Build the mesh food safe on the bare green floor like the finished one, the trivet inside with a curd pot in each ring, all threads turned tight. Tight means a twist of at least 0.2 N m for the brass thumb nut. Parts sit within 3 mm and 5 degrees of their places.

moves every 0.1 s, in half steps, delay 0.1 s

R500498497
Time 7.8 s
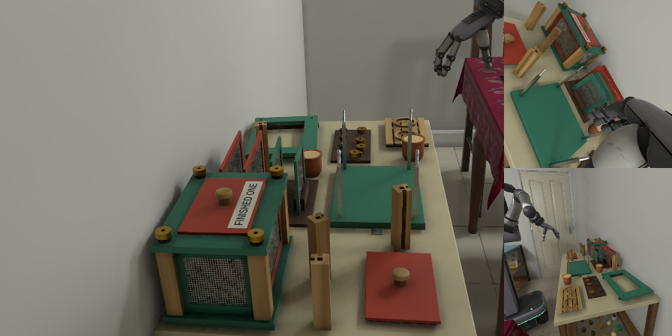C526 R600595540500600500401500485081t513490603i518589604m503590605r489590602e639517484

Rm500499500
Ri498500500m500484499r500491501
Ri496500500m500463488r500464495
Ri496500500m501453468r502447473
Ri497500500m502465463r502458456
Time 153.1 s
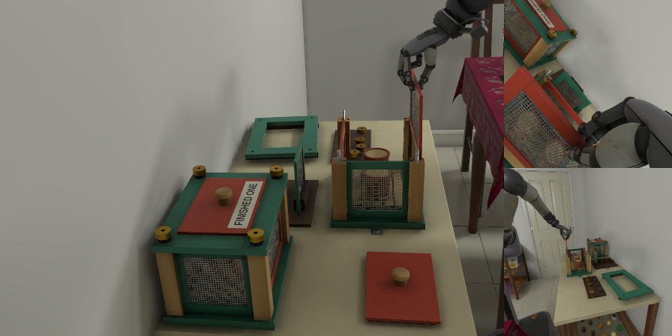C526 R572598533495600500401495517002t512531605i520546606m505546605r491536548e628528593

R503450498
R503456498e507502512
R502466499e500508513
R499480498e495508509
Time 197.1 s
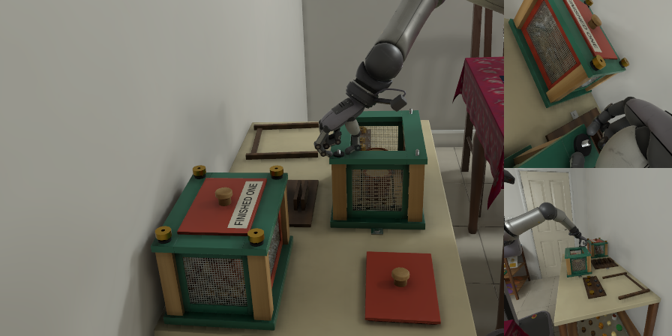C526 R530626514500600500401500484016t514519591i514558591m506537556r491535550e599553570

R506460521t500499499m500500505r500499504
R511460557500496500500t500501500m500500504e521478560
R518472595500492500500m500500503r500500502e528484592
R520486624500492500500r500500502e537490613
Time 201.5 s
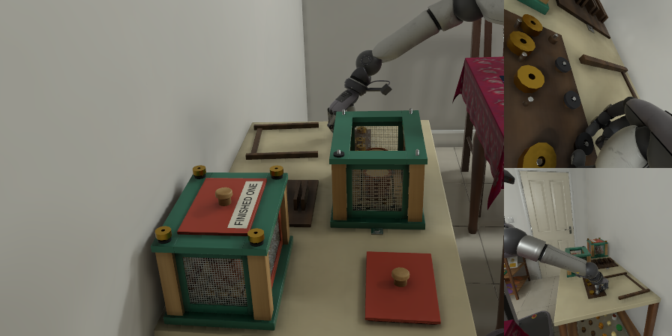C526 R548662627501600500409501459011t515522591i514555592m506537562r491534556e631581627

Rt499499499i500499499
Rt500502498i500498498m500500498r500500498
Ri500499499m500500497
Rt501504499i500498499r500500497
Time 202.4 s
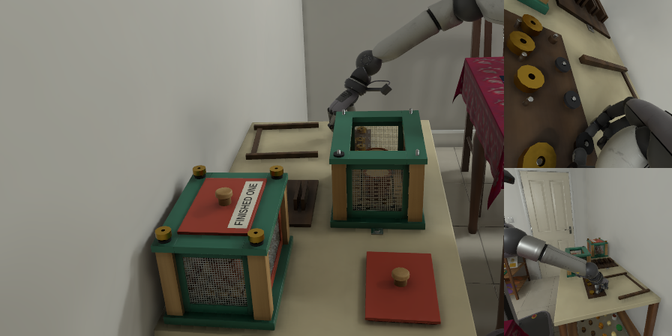C526 R548662627501600500409501459008t515524590i515553591m506537557r491534551e631581627

R500472497i501496499r500501499
R502442493e527486512
R508408481501492502500
R519390465500484500500
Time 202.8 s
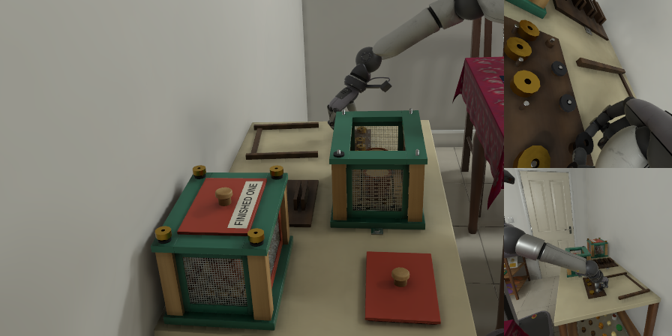C526 R548659627501600500409501459008t515524590i515553592m506537556r491535550e633580628

R529392440500472500500
R539408417500464500500
R544428400500456500500
R548442395500454500500
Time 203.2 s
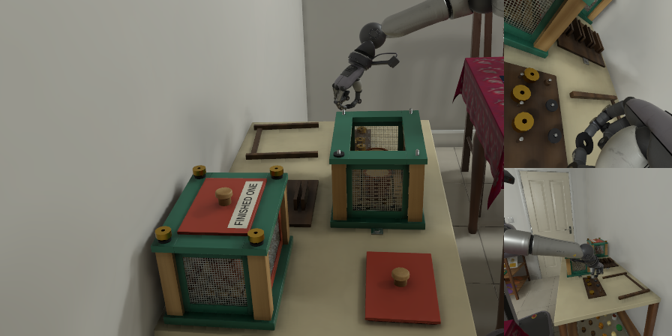C526 R552641618500600500415500447008t515524590i515553592m506537556r491535550e642578631

R548450392500452500500
R548454392500452500500
R550454391499450498500
R550454391499450498500
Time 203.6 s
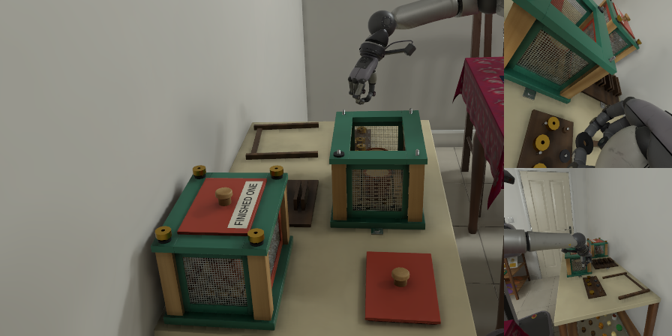C526 R561631597500600501436500423008t515524590i515553592m506537556r491535550e645578632

R550452391499452498500
R548454392500452500500
R548454392500452500500
R546458393498452501500
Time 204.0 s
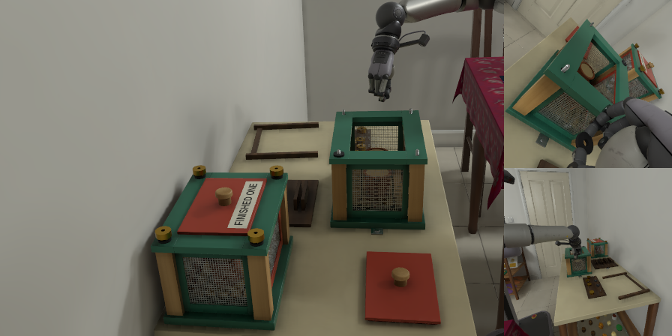C526 R568624581500600501458501409008t515524590i515553592m506537556r491535550e643575631

R544472400499456498500
R540492414499462498500
R526512442499474498500
R514524469e482504493
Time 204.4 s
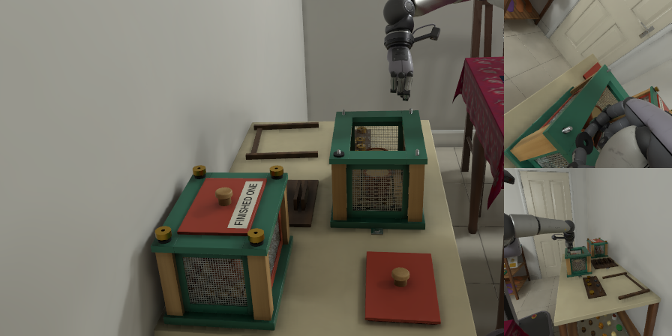C526 R576619562500600501486501401008t515524590i515553592m506537556r491535550e636567627

R505522491
hold
hold
hold
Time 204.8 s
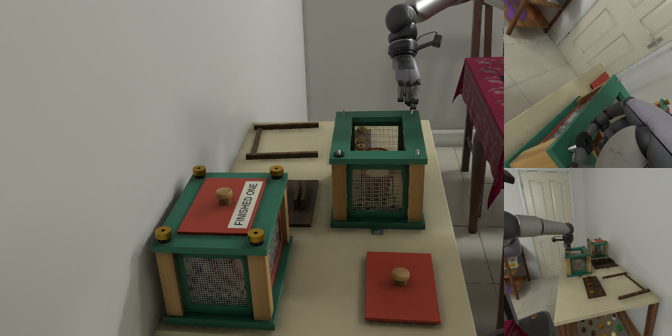C526 R577622560500600500490500401008t515524590i515553592m506537556r491535550e635569627

hold
hold
R499500498
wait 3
R499506498
R499514498
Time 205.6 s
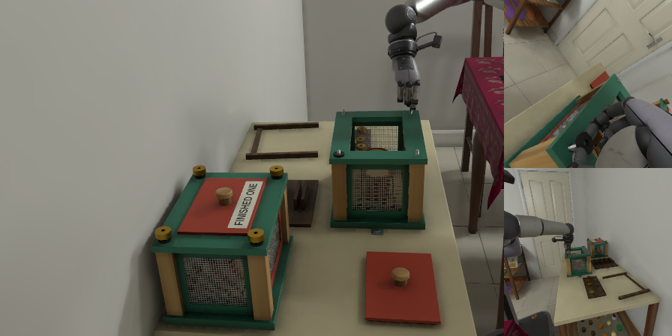C526 R577622560500600500489500401008t515524590i515553592m506537556r491535550e635569627

R499520498
R500520497
R502514499
hold
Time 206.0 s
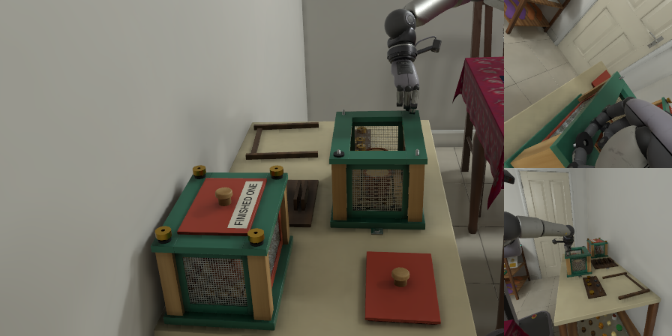C526 R577625560500600500489500401008t515524590i515553592m506537556r491535550e634569627

R502502499501500502500
hold
hold
Rt500501500
